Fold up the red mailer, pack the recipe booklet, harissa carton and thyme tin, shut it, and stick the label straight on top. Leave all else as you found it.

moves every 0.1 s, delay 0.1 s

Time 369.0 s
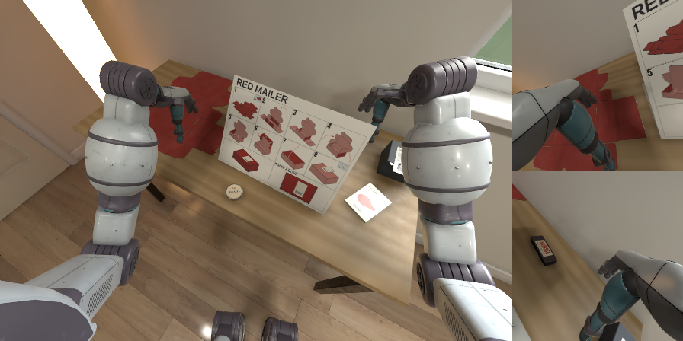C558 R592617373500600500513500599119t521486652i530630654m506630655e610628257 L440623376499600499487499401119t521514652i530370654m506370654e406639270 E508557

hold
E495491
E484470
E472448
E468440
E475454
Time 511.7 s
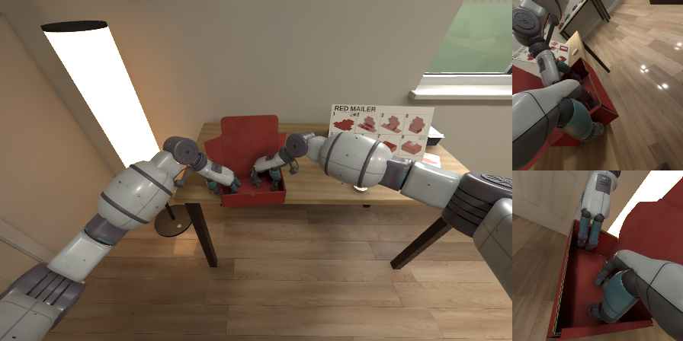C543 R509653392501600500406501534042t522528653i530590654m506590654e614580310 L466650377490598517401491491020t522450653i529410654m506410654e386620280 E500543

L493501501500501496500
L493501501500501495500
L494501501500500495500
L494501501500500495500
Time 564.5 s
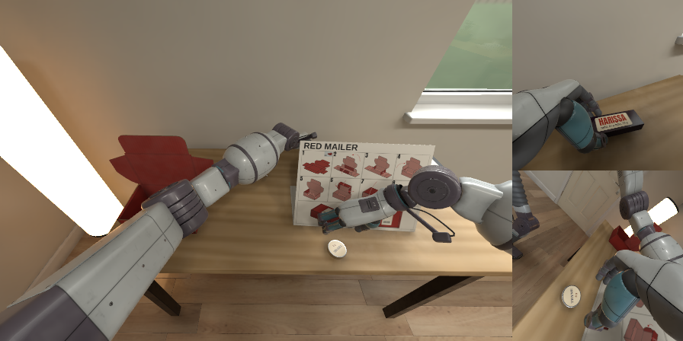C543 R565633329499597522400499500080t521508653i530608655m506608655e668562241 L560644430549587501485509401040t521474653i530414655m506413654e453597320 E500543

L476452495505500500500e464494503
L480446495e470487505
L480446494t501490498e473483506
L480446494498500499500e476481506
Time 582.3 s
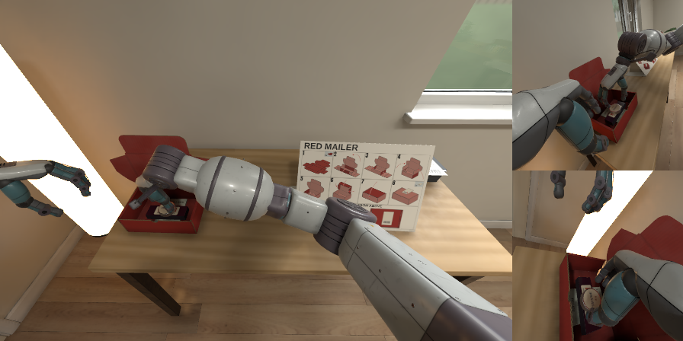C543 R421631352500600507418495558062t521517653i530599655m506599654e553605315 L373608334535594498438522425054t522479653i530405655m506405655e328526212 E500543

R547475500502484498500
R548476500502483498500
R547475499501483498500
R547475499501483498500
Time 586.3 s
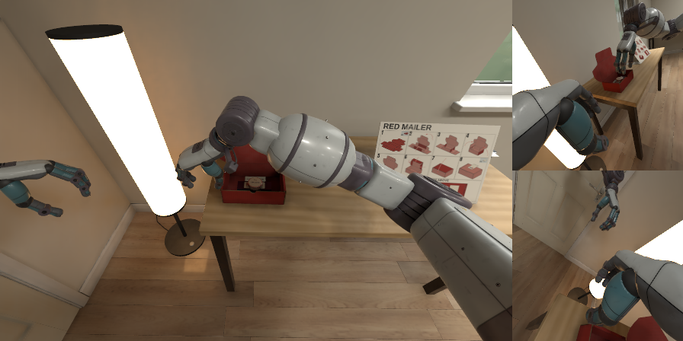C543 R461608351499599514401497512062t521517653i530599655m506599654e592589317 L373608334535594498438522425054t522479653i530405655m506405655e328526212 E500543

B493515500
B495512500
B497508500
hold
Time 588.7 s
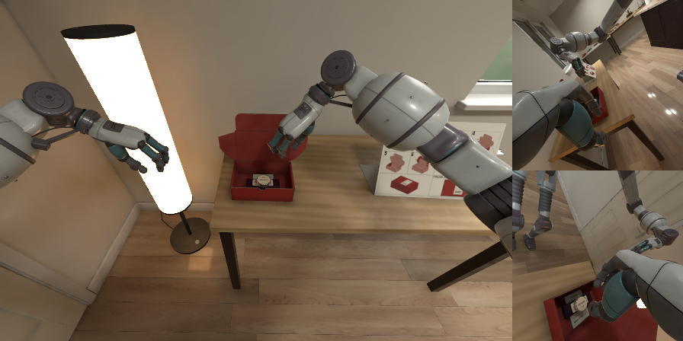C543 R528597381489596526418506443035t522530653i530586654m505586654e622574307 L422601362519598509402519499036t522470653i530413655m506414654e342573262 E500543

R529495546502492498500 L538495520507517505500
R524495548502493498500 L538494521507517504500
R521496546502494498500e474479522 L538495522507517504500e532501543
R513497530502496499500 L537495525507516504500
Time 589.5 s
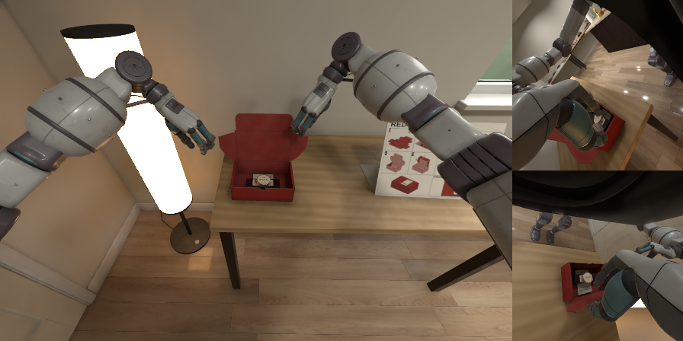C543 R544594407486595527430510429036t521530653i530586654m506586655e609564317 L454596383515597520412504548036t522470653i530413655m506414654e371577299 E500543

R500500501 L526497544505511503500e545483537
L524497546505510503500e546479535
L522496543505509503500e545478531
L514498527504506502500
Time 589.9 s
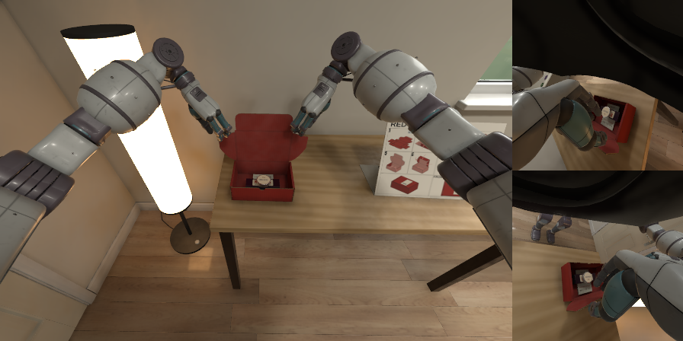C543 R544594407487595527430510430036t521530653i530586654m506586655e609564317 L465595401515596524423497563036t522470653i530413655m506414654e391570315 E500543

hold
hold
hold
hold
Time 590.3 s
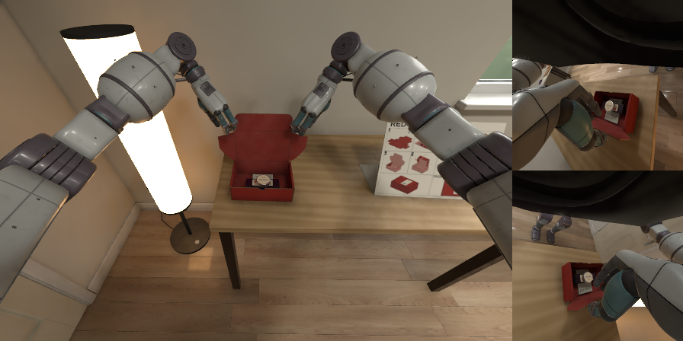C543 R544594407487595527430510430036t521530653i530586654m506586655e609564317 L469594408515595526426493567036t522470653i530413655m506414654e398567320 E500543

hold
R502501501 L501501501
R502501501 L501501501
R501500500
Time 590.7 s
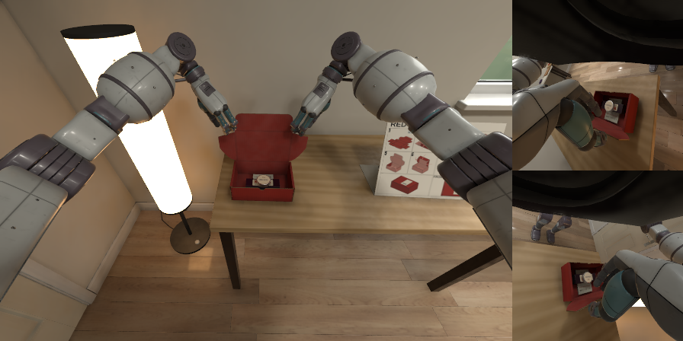C543 R544594407487595527430510430036t521530653i530586654m506586655e609564317 L469594408515595526426493567036t522470653i530413655m506414654e398567320 E500543

hold
hold
hold
R498511504499500500500t500497500i500504500m500503500 L501511503499500500500t500504500i500497500m500497500
R496521508498501500500t500496500m500504500 L502522507498500500500i500496500m500496500
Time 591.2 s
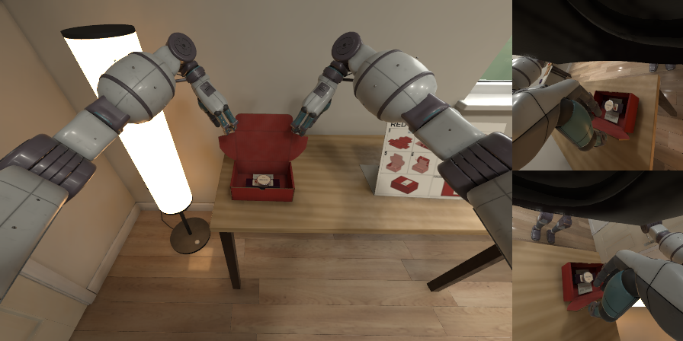C543 R544594407487595527430510430036t521530653i530586654m506586655e610564317 L469594409515595526426493567036t522470653i530413655m506414654e398567320 E500543

R494528510 L503529510i500497500
R495527510 L503527510
R496527507 L503526507
R497524505 L504524505
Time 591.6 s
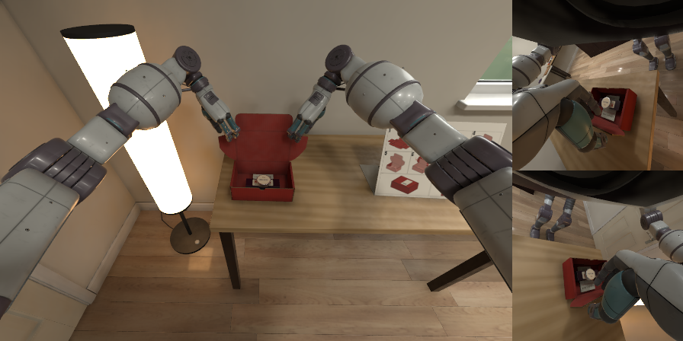C543 R542604411487596525429508430043t521526653i530590654m506590655e605567319 L470605411515596524426495567043t521474653i530410655m506410654e402570321 E500543

R498515503 L503515503
R498506502
hold
R500500500
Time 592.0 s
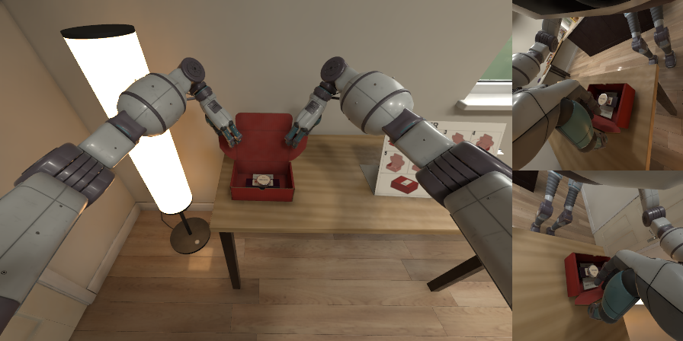C543 R541610412487596525429509430044t521526653i530590654m506590655e602570319 L471611413515596524426494567043t521474653i530410655m506410654e405573321 E500543

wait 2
R500500500
R499499499 L499499500
L499499500
hold
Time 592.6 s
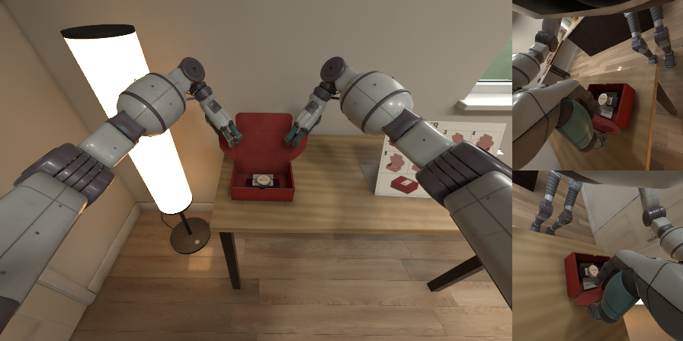C543 R541610412487596525429509430044t521526653i530590654m506590655e603570319 L471611413515596525426494567043t521474653i530410655m506410654e404573321 E500543

hold
R501500499499505501500t500503500i500499500m500498500e507500497 L500500499499495499500t500497500i500502500m500502500
R501500497498509503500t500506500i500495500m500494500 L499500497498491498500t500494500i500506500m500505500e488504494
R501500496498511503500m500499500 L499500496498489497500t500494500
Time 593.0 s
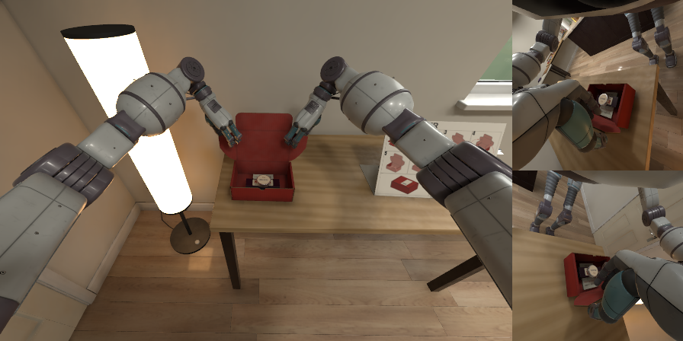C543 R541610412487596525427508432043t521526653i530590654m506590655e604570319 L471611413515596525424495565043t521473653i530410655m506410654e404573321 E500543

R500499496499512503500t500499500i500495500 L500499495498489497500t500495500i500506500m500505500
R501500495499512504500i500495500 L499501495498489497500t500501500i500506500m500501500
R501500495499512504500i500495500 L499500496499489497500i500506500
R501501496498512504500i500495500 L500500496499489497500i500506500
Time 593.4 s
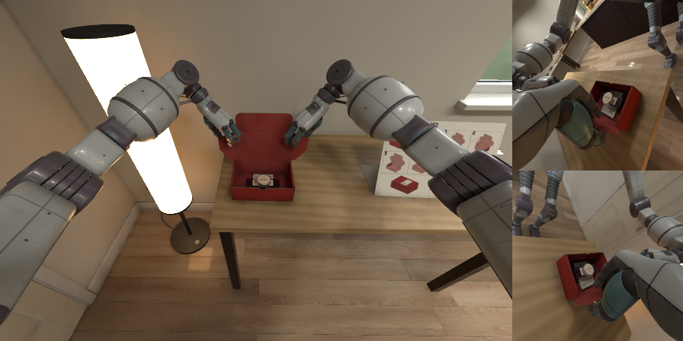C543 R541610410487596525417503445037t521528653i530583655m506589655e609573315 L470611411514596524415499553032t521469653i530418655m506414655e398576317 E500543

R500500496498512504500i500495500 L500500496498489496500i500506500
R500500496498512503500i500495500 L500500496498489496500i500506500
R500500495499512503500i500495500 L500500496498489497500i500506500
R499499495499511504500i500495500 L500500495499489497500i500506500m500501500
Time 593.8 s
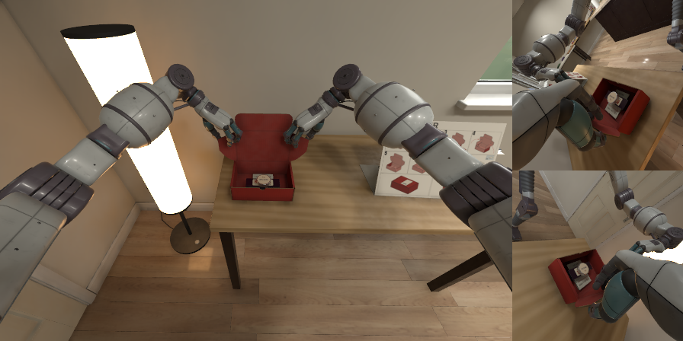C543 R542610409487596525408498460035t521527653i530577655m506589655e615576310 L471611409515596524408504538031t520471653i530426655m506413655e393580313 E500543

R500500495499512504500i500495500e515505488 L501500495499489497500i500506500
R498500493498514504500i500495500 L502500494498488496500i500507500
R497500491498515505500i500495500 L503500492498487496500t502493499i500503498m500503499e484507487
R495500491498515505500i500494500 L505500491498486496500t503487498i499505497m500505498
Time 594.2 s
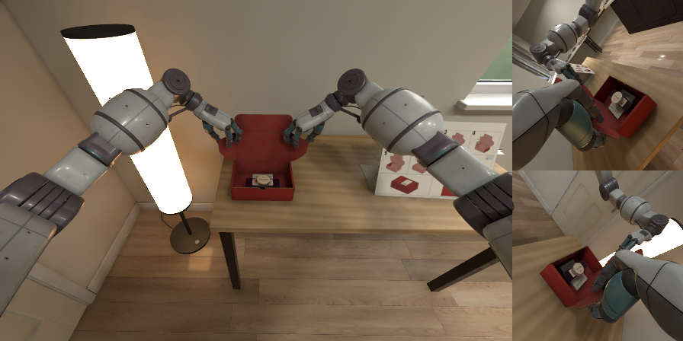C543 R541610406487596525403493478032t521527653i530571655m506589655e621579305 L471611407514596524403509523028t519471653i530433655m506413655e388583309 E500543

R494499492498515504500t501503500i500499500m500499500 L506500492498486496500t503483497i499505497m500506498
R492499493498514504500t501508499i500498498m500497499 L508499494498487496500t502486497i500504498
R491500494499514504500t501512498i500496498m500496499 L509500495499488496500i500504499m500507498
R490500496499511504500t501513498i500495498m500496499 L510500496499491497500t501493498i500504499m500507498
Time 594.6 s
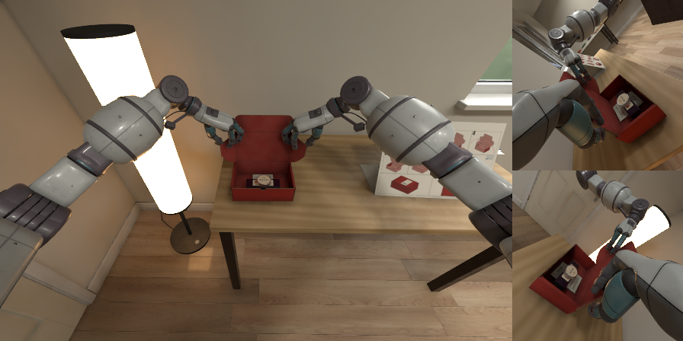C543 R539610403487596525401487499029t521528653i530567654m506588655e626582300 L473611404514596524401514503013t521461652i529439652m506416654e383586304 E500543

R489500497499508503500t501511498i500495498m500497499 L510500497499493498500
R489499499499506502500t501509498 L511499498499494498500m500503500
R489501499499506502500t501510498i500495499m500496500 L511500499499494498500t500493499i500503499
R489500501500506502500e501500499 L511500500499494498500
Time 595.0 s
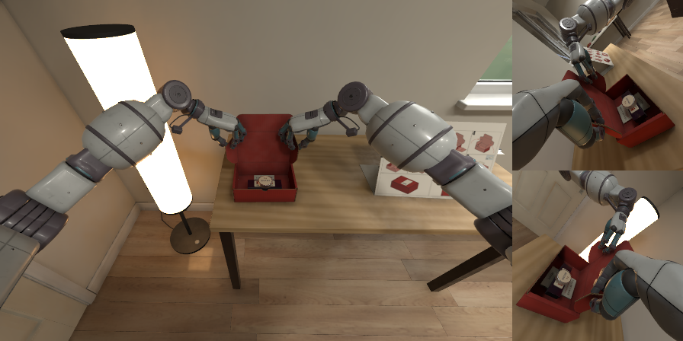C543 R534610402487596525402483513013t522539652i530561652m506584653e628584297 L477610403514596524402517491008t521460652i529441652m506423653e382588302 E500543

R490500502500506502500t501505499i500498500 L510500501500495498500t500491499i500505499m500501500
Rt501506499i499496499m500498500 L507501501500497499500t501491498i500506499m500502500
R497501500t501508498 L503501501t500491498i500507498
Rt501510497i499493498m500497499 Lt500490497i499507497m500503499
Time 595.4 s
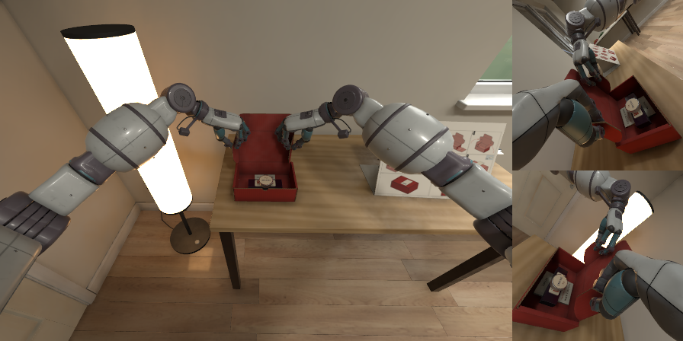C543 R531610402487596525404481521010t522540652i530560653m506580654e628584298 L481610403515596524403519484006t521459652i530442653m506424653e382589302 E500543

Rm500497499 Lt500489497i499507497
Rt501511498i500493498 Lm500502500
L502501501t501489497
R499501498502499500500i500493497m500499500 L506501499501500500500i500508497
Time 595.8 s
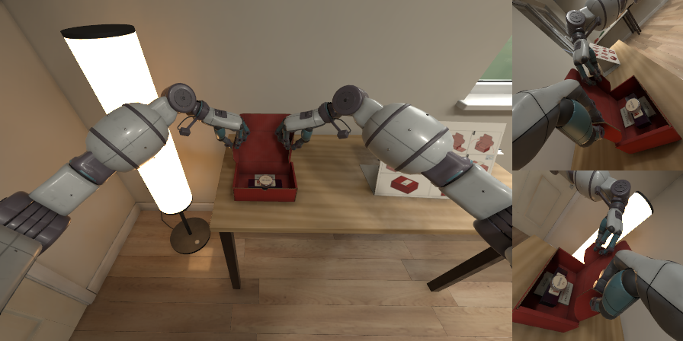C543 R531609402487596525404481521008t522540652i529559653m506577653e628584297 L481610403515596524403519484004t520459652i530442653m506426652e382589302 E500543

R498501497503498500500t501512497 L510501497502499500500
R498501497m500499500 L513501496502499500500t501488497i499508497m500501500
R499501499501499500500 L513501496502499500500
R499500500 L509501497502500500500
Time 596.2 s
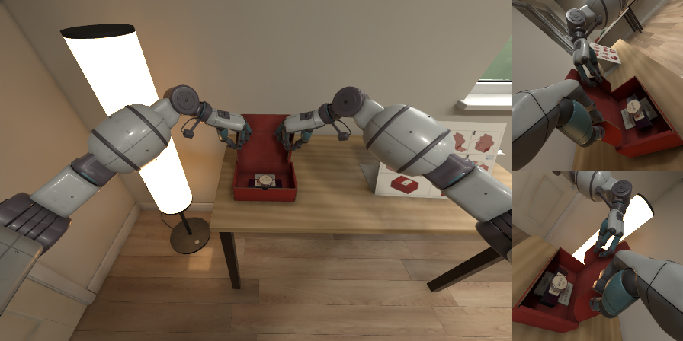C543 R530609401486595528404481519008t522539653i529559653m506576653e628584296 L484610402514595526403519483004t521460653i530442653m506427653e382589302 E500543

hold
hold
R500504492507500500500 L503505493507501500500e491503491
R500507485514500499500 L504508485514501501500
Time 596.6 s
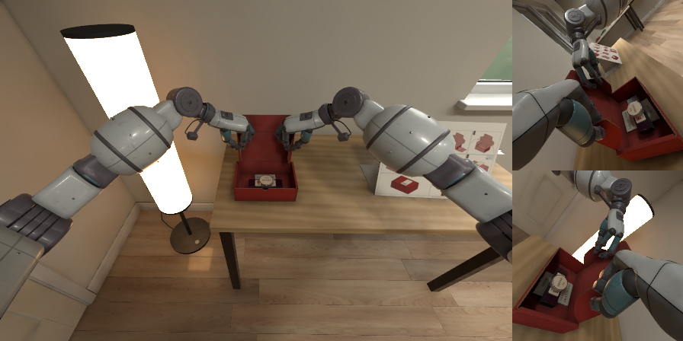C543 R530610401486595528404481519008t522539653i529559653m506576653e629584296 L486610402514595528404520482005t521461653i529442653m507428653e383590302 E500543

R500510479518501498500 L504512480517500502500
R499512480518502497500 L504513480518500502500
R499515481518502496500 L503516481518499503500
R498516481517502495500 L502518481517498504500
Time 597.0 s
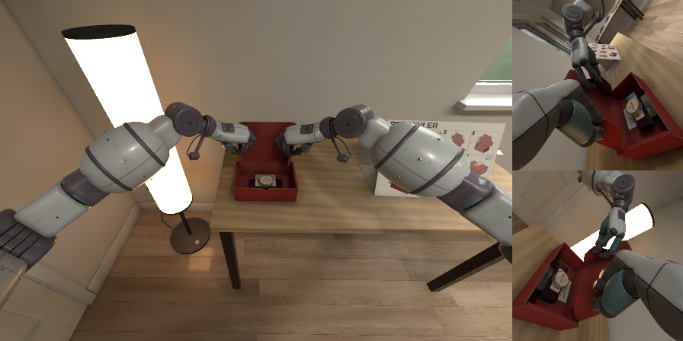C543 R531613396490587549404479517007t522540653i529559653m506576653e636588286 L487613396512587548403521486005t521461653i529442653m506428653e375594294 E500543

R498518482517503495500 L502520482517497505500
R498520483517503495500 L503522484517497505500
R498521485517503495500 L502523485517497504500
R498522486517504495500 L502524487517496504500
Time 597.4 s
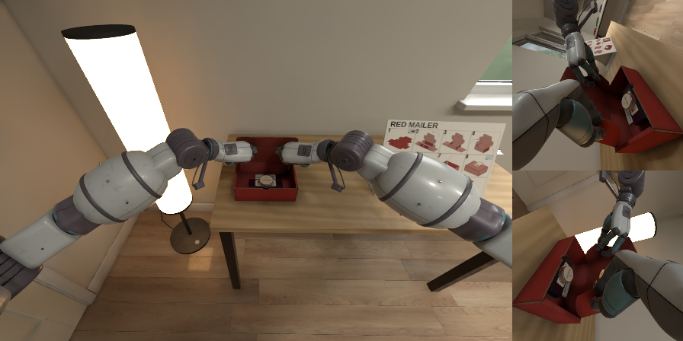C543 R530619389498573568403482516007t522540653i529559653m506576653e641595275 L487619389504573568403518487005t521461653i529442653m506428653e371602283 E500543

R498522488517504496500 L501524489517496504500
R498522489517504496500 L501524490517496504500
R499520491516504497500t500511497i500492497 L501522492515496503500
R499520493514504497500 L500522494514496502500
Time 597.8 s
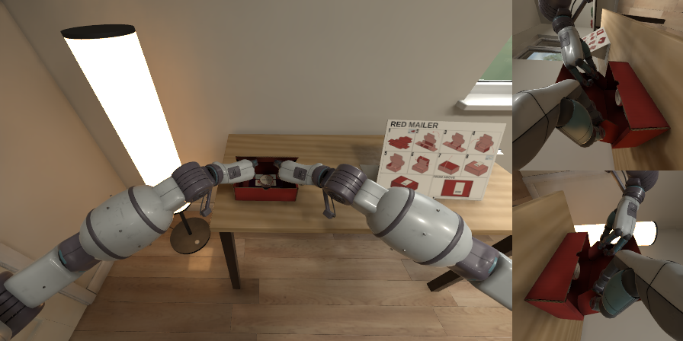C543 R530626384505555583403483517007t522540653i529559653m506576653e639609263 L487626385497555584403517486005t521461653i529442653m506428653e373616270 E500543

R500518495513503497500 L499520495514497502500t500486496
R500518495512503498500 L499520496512497502500
R501512497508502498500 L500513498508498502500
L500507499
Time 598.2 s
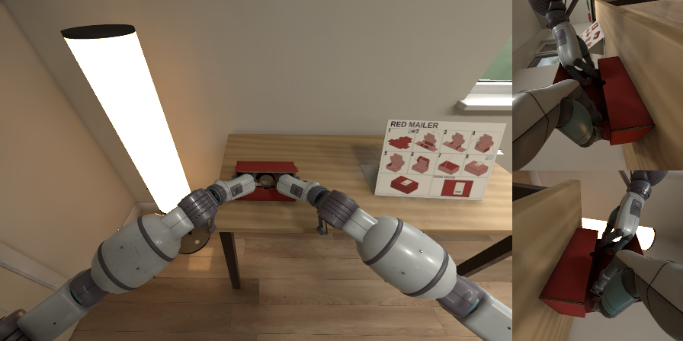C543 R530632382510539592403482519008t522539653i530559653m506576653e632623250 L486633383492539592403518484005t520461653i529443653m506428653e380630257 E500543

hold
hold
hold
Rt500509497i499495498
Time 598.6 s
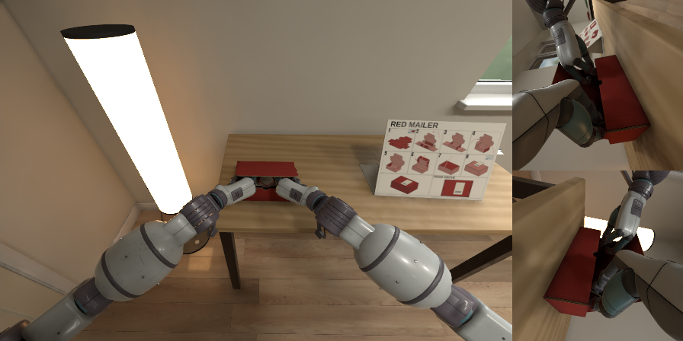C543 R530634382512536593403483519007t522539653i530558653m506576653e630626248 L486634382491535593403518484005t520461653i529443653m506428653e381632254 E500543

Rt500503499i500498499
Rt500499500i500501500
Rm500501500
Ri500501500m500502500
Rt500500499i500502500
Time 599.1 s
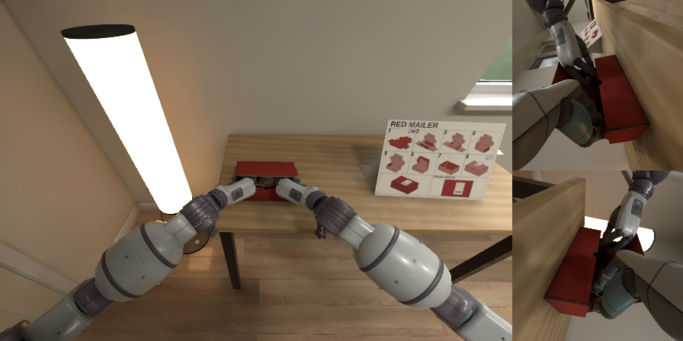C543 R530634382512536593403483519010t522537653i530559653m506576653e630626248 L486634382491535593403518484005t520461653i529443653m506428653e381632254 E500543

Rt500498500i500504500m500504500 Lt500487497i500509496
Rt500494500i500511501m500508501
Rt500493500i500515502m500509501
Rt501494500i500516501m500506501
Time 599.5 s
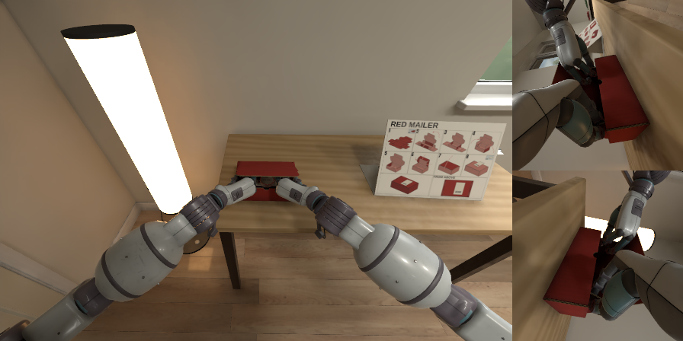C543 R530634382512536593403483519019t521533653i530564653m506581653e630626248 L486634382491535593403518484004t520460653i531443653m506428653e381632254 E500543

Ri500513501m500502501
Ri500508500
R500500498t501501500m500498501
R502497489t501502500
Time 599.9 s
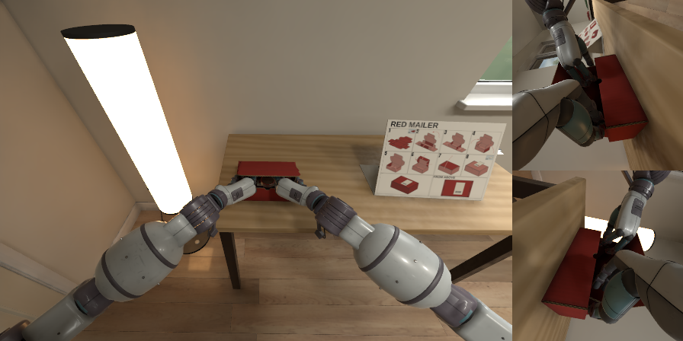C543 R530634382512536593403483519037t521527653i530582655m506587654e630626248 L486634382491535593403518484004t519460653i531443653m506428653e381632254 E500543

R506494479t502503500m500497500
R511491474t501504500
R516491474
R527491479t500503500 Lt502487497i498509496m500502500
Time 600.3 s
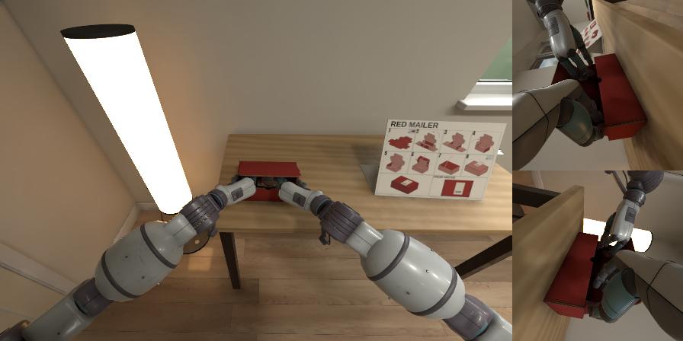C543 R533631375512536593403483519035t522528653i530583655m506584655e634624242 L486634382492535593403518484003t519459653i531443653m506428653e381632254 E500543

R538492483
R543492486t499502500
R541494488t499502500
R526496492
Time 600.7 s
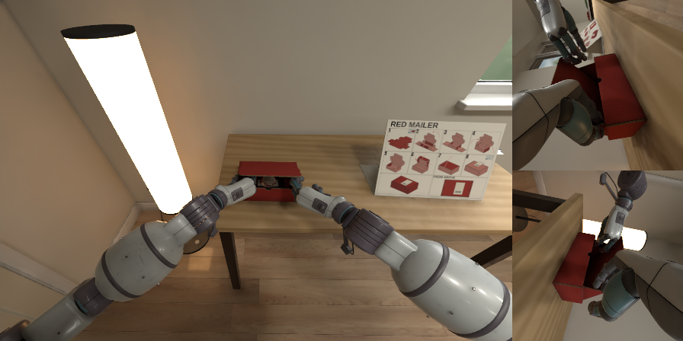C543 R547628367512536593403483519032t522531653i530583655m506584655e646614232 L486634382491536593403518484002t519459653i530443653m507430653e381632254 E500543

hold
hold
hold
R500500501 Lt503488497i499511495
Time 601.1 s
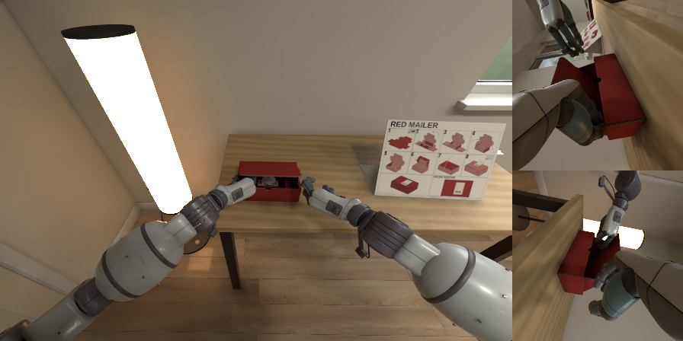C543 R553627364512536593403483519030t521533653i530583655m506584655e650609228 L486634382491536593403517484002t519458653i530442653m507430653e381632254 E500543

hold
R500494501497501503500t500497500i500504500m500503500
R500483501491502506500t500493500i500507500m500507500
R501474502486503509500t500490500i500510500m500510500
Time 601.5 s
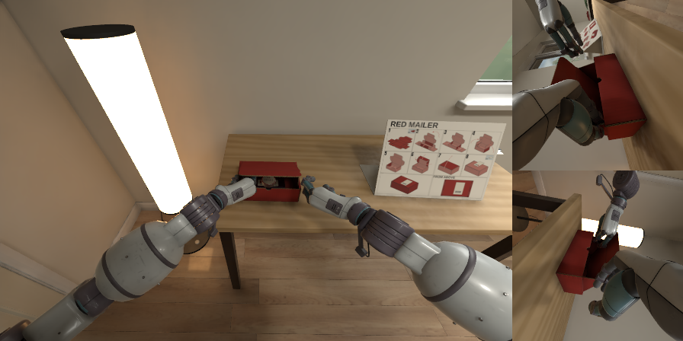C543 R553625365512539591404481520033t521531653i530585655m506585655e650609228 L486634382491536593403517484002t519459653i530443653m507430653e381632254 E500543

R500472502483503510500t500489500i500511500m500511500
R500473502483503510500t500489500i500511500m500511500
R501472502483503510500t500489500i500511500m500511500
R501473502483503511500t500489500i500511500m500511500
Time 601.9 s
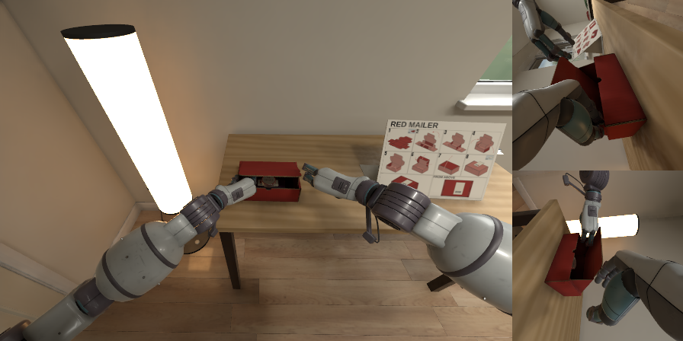C543 R553615365509560579408474530060t521518653i530598655m506599655e656596238 L486634382491536593403517484002t519459653i530442653m507430653e381632254 E500543

R501473503483503511500t500489500i500511500m500510500
R500474503483503510500t500488500i500511500m500510500
R499474504484503510500t500488500i500511500m500511500 Lt504488497
R494478506484503511500t500489500i500510500m500511500
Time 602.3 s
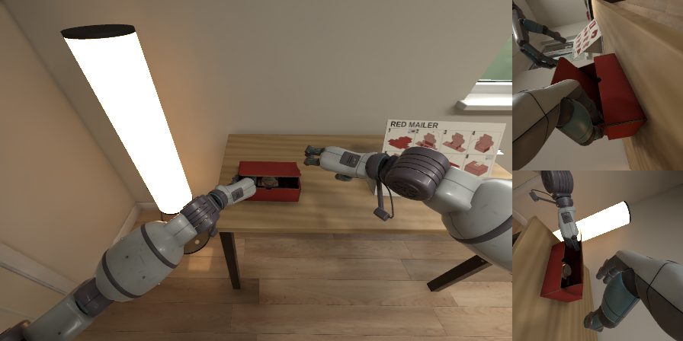C543 R553604365502578562414470541088t521504654i530613655m506612655e659586246 L486634382491536593403517484002t519459653i530442653m507430653e381632254 E500543

R486483509483503511500t500489500i500510500m500511500
R477489513483503510500t501490499i499507500m500511500 Lt504490497i499509496m499499500
R470495517484503510500t501493499i499504500 Lt504491498i499508497
R465498518484503510500i500504499 Lt504490497i500509496
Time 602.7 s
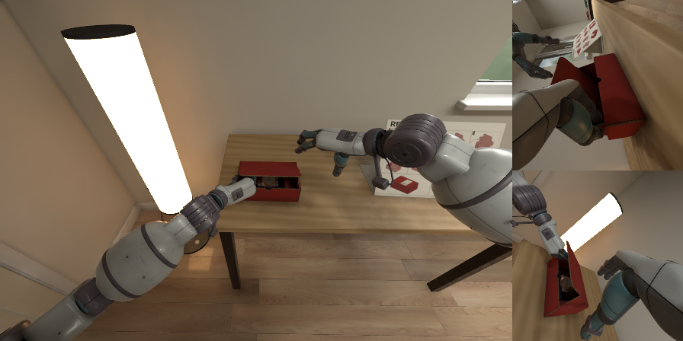C543 R546598368492591542421468552116t521489653i530625655m506627655e654587258 L486634382491536593403517484002t519459653i529442653m506429653e381632255 E500543

R464498518484503510500 Lt504488497i500510496
R464498518484503510500
R464499519484504510500 Lt504486496
R464501518485504510500e469509533 Li499509496
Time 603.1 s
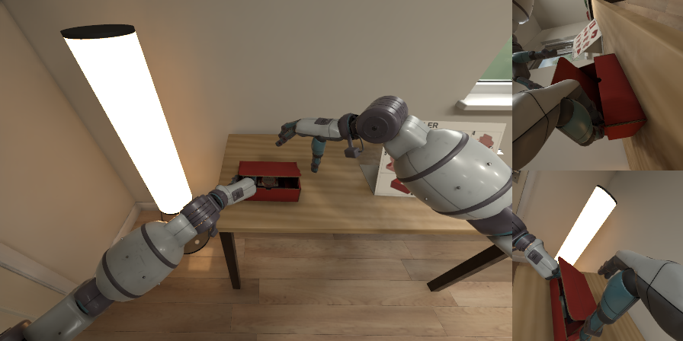C543 R530598375479596520428471563119t522487652i530628654m506629655e641594275 L486634382491536593403517484003t519459653i530443653m506429653e381632254 E500543

R464507515487503508500
R467513510491502506500
R471519505
R480518501
